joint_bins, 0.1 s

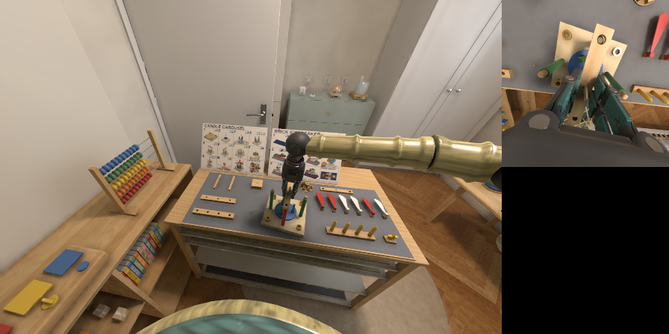R joints 104 29 76 110 99 80 -100, 665 8 178, 0 -1 -100, -3 -100 1, 23. Torso joints 589. Base. Camera 133 24 701, 76 22 -61, 28 -96 0

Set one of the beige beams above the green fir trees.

127 128 127 128 127 127 128 29 128 128 128 128
